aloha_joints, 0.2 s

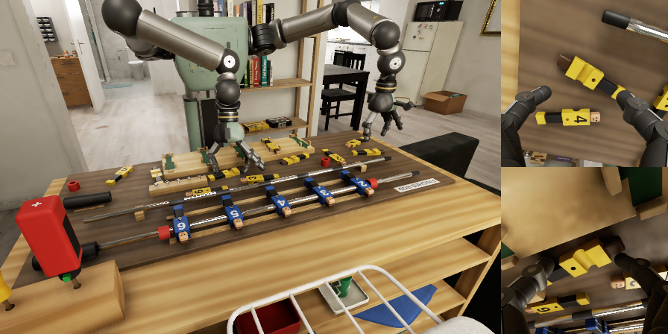R joints 107 13 -118 102 -67 -4 107, 547 -65 30, 25 -9 -96, 34 94 0, 66, tips 0 -43 145, 23 103 129, 0 40 146, -23 100 132. L joints 118 47 -135 77 -71 23 -143, 589 448 86, 0 0 -100, 19 -98 0, 71, tips 0 45 145, 23 -103 129, 0 -44 146, -23 -102 129. Torso joints 672. Base. Camera 1250 -247 424, -83 29 -47, 34 94 -2
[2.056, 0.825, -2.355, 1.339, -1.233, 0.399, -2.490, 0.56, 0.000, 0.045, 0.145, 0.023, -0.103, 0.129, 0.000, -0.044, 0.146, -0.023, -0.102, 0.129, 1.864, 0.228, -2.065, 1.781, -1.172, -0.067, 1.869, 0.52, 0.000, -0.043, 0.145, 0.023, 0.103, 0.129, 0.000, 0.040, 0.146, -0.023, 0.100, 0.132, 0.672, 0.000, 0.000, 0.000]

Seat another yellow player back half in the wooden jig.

[2.055, 0.824, -2.355, 1.337, -1.233, 0.400, -2.490, 0.56, 0.000, 0.045, 0.145, 0.023, -0.102, 0.129, 0.000, -0.044, 0.146, -0.023, -0.103, 0.129, 1.862, 0.228, -2.064, 1.781, -1.170, -0.067, 1.869, 0.44, 0.000, -0.040, 0.145, 0.023, 0.103, 0.129, 0.000, 0.037, 0.146, -0.023, 0.102, 0.129, 0.671, 0.000, 0.000, 0.000]
